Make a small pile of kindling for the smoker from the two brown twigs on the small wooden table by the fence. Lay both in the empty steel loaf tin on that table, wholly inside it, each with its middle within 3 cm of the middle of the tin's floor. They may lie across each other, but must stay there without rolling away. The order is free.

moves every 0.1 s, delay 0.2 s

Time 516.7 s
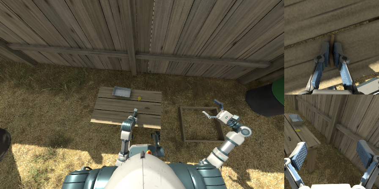C569 R612656292431507572569474568096e602681195 L484718283519589541591500459010e462689183

hold
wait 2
L498489501500502499500
L496478504500504499500
L493466511500508500500e496506528
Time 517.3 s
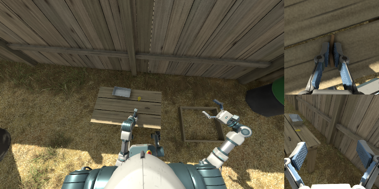C569 R612656292431507572569474568096e602681195 L485718283519589542591500459010e462689183

L489460518500511500500e492508543
L484463526500515500500e488508554
L481471532500517500500e484505559
L478479536501518499500e479501559
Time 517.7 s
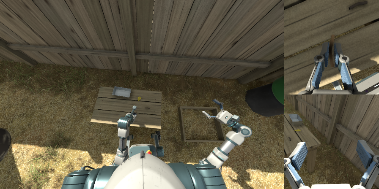C569 R612656292431507572569474568096e602681196 L482705288523589540586500449010e461691194

L477486537501518499500e476497554
L477493537501518499500
L477496537501518499500
L476499538501518500500
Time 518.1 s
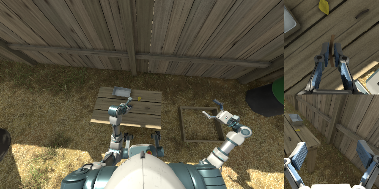C569 R612656292431507572569474568096e602681195 L473696302534588533570500428010e452692217

L475501539501518500500
L474503541501518499500
L473505541501518499500
L473507541501516500500
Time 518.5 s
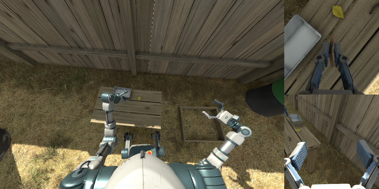C569 R612656292431507572569474568096e602681195 L464695319542588522547500412010e441687236

L475509538501514500500
L481509529501510501500
L487507520501506501500
L493504509
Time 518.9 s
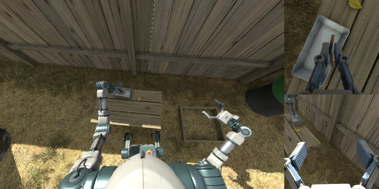C569 R613656292431507572569474568096e602681195 L453698336548587511524499403010e432675254

hold
hold
L500499499500500500500
hold
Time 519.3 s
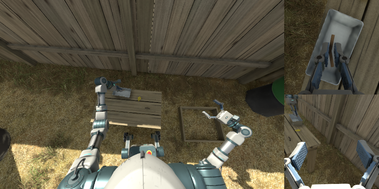C569 R613656292431507572569474568096e602681195 L449701342548587509519500402010e430671259

L500500499
L502506499
L504514500
L504522500
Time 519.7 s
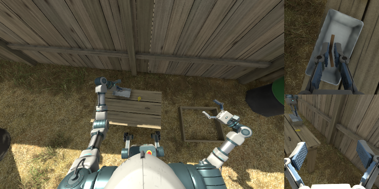C569 R613656292431507572569474568096e602681195 L450701342548587509518500402010e430671259

L502525499
L501523498
L500516498
L499509499
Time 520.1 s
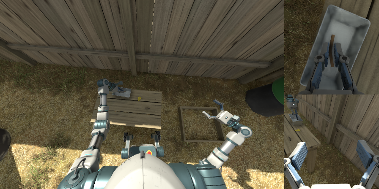C569 R613656292431507572569474568096e602681195 L451710342548587508518499402010e431672258

L499503499500500500510
hold
hold
hold
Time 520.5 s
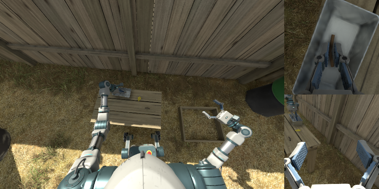C569 R613656292431507572569474568096e602681195 L451715342548587509518499402013e431673257

hold
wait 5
R491502500498499499497 L499485500
R480506501496498497491 L499470499
R468510502493497495500 L498456498501499500500
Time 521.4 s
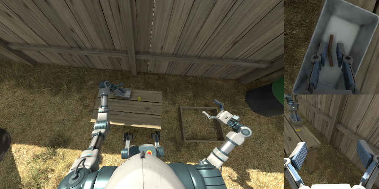C569 R612656292431507572568474568096e602681195 L451715342548587508518499402021e431673257

R459515503491496494493 L496451493500497499512e494497502
R453517504490495493500 L488452484500491498500e490504493
R451518504490494493493 L481460475501486497523e481511481
R451518504490494492500 L477467470501483496500e469513472
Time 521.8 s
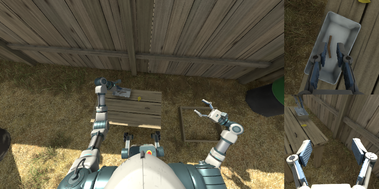C569 R598662294429520567563477574079e601681192 L450696340548587511522500402026e430672258

R452518504490494491493 L476471468501482495513e462509469
R451518504490494491500 L476473467501482495500e458505466
R451518504490494491492e503501517 L476473467501482495516e459501465
R451519504490494490500e502502522 L476473467501482495500e470502468
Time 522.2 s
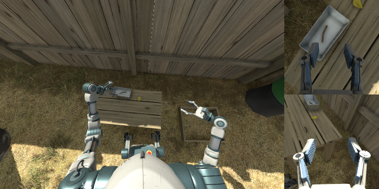C569 R577670296427538556554482582066e602681192 L440683328547584526546501411056e418677246

R452519504491493490493e502502527 L475473467502482496517
R452519504491493489500e500503532 L475473468502482496500
R452518504491493489493 L475473468502482497516e489504474
R453518504492493489500 L476474469502483497500e489502476
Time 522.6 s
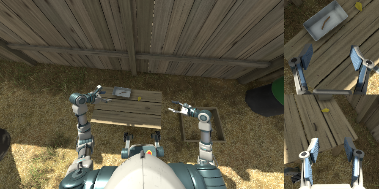C569 R557679299429555543544487589052e603681200 L430672314543581541568501427081e406679232

R454519504492493489494 L478475471503484498508
R454522504492493489500 L482480477502487498500
R455524504493493488495 L487486484501491499500
R458528504494492488500 L494493492
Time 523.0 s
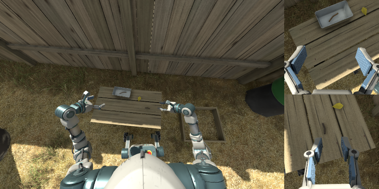C569 R536688301435571528533492594039e599683216 L421661301534577554584501446096e402681222

R462531504494492489500 L498497497500499500500
R469535503494493490500
R475535502496494491500
R484529501498496493500
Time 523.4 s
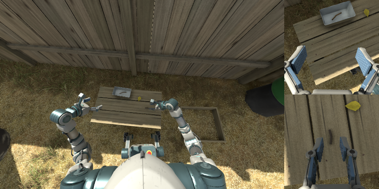C569 R519701303446583514521498598034e589685230 L418659298532577556587500451096e402681219

R492520501498498496497
R498510500
hold
hold
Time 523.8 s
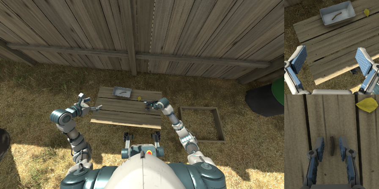C569 R513713304453588507516500599031e582686235 L418659298532577556587500451096e402681219

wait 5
R501497499 L502498499
hold
hold
hold
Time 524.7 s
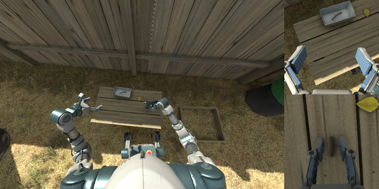C569 R513713304453588507516500599031e582686235 L419659298532577556587500451096e402681219

R500500499
R501502498
R502503498500501500500
R502503499500502500500
R501503499
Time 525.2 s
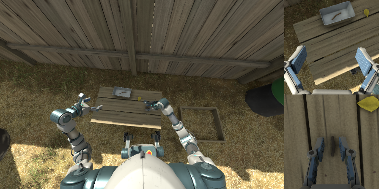C569 R513714303453588508516500599031e582686234 L419659298532577556587500451096e402681219

R501504499501501500500
R501504499
R501504499
R501504499
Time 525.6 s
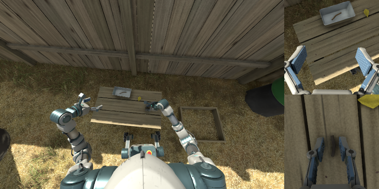C569 R513716303453588509518500598031e582687233 L419659298532577556587500451096e402681219

R500504499
R500499499
hold
hold
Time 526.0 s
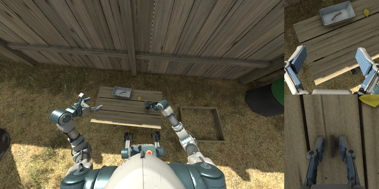C569 R513717304453588509518499598031e582687232 L419659299532577556587500451096e402681220

hold
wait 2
R500499500500500500490
R500499500500500500476
hold
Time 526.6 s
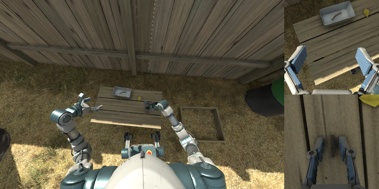C569 R513717303453588509518499598031e582687232 L419659298532577556587500451096e402681219

hold
hold
hold
R499490500500500500497
R497480502500500500497
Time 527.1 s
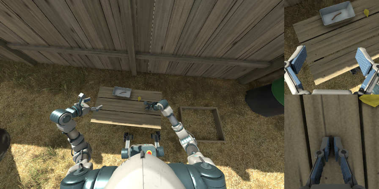C569 R513717303453588509518500598009e582687232 L419659298532577556587500451096e402681219

R491469506500500501497
R485462509500500501497
R476463514500499500497
R468468518500499500497
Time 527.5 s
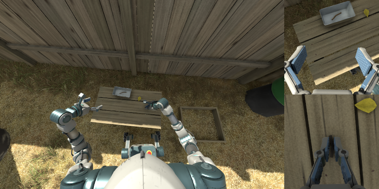C569 R511710304453588509518500598009e580686235 L419659298532577556587500451096e402681219

R462476522500500501497
R460484524500500501497
R458491524501499501497e467485528
R457496525501500501497e468483525
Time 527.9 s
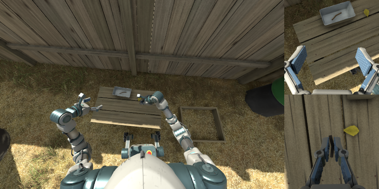C569 R498697312452587509518500598009e568683248 L419659298532577556587500451096e402681219

R457499525501500501497
R457500525501500502500
R457503525
R458505525
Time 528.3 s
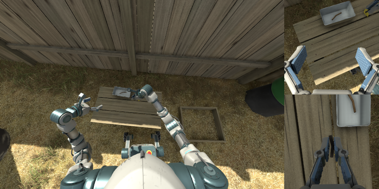C569 R480695323452587508517501599009e554675260 L419659298532577556587500451096e403681219

R460507524
R464508522502500501500
R474507516
R484506510
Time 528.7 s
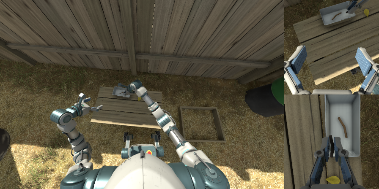C569 R461698333451587507516501599009e538665267 L419659298532577556587500451096e403681219

R493503505
R499500502
hold
hold
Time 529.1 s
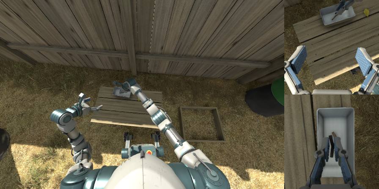C569 R453701338450586508516500599009e530657270 L419659298532577556587500451096e403681219

R499505499
R498513500
R498520500
R499524499500501500497
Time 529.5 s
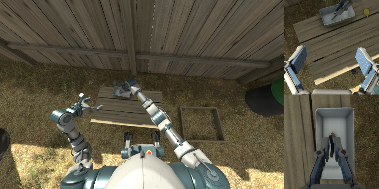C569 R452703339450586508516500599009e529657270 L419659298532577556587500451096e403681219

R500521499500501500497
R501514499
R501507499
R501502498500500500510
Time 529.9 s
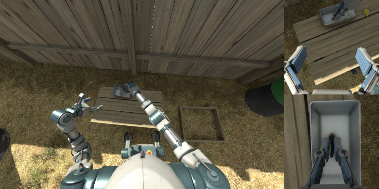C569 R451712339450586508516500599009e526656270 L419659298532577556587500451096e403681219

hold
R502498499
hold
hold
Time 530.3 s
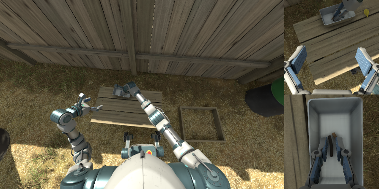C569 R451714339450586508516500599019e526655270 L419659298532577556587500451096e403681219

hold
R501486498
R501473498
R502460498501499501503e509501505
R504454497500499501528e511499506
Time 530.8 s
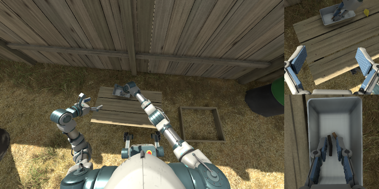C569 R451713339450586508516500599019e526655270 L419659298532577556587500451096e403681219

R511451496500500502500
R518451496500500503540
R524456495500499503534
R525462495500499504540
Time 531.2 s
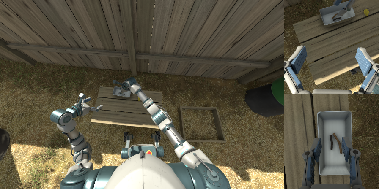C569 R453694338449585509516499599048e532658271 L419659298532577556587500451096e403681219

R521471496
R515480497500500502500
R507489498
hold
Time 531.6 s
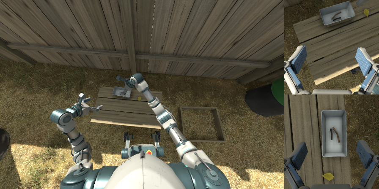C569 R463679337445583510516499599095e539661271 L419659298532577556587500451096e403681219

hold
hold
hold
hold
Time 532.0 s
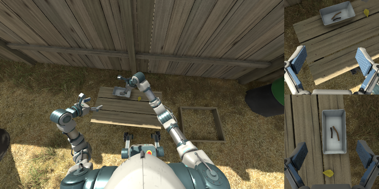C569 R465676337444582510516500599095e540661271 L419659298532577556587500451096e403681219

hold
hold
hold
hold
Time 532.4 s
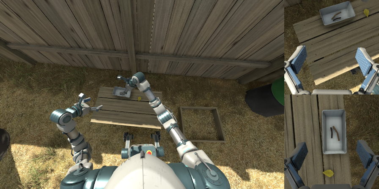C569 R465676337444582509516500599095e540661271 L419659298532577556587500451096e403681219

hold
hold
hold
hold
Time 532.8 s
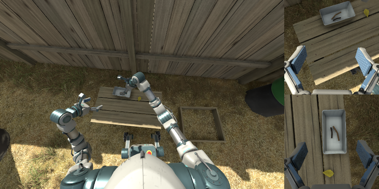C569 R465676337444582509516500599095e540661271 L419659298532577556587500451096e403681219

done
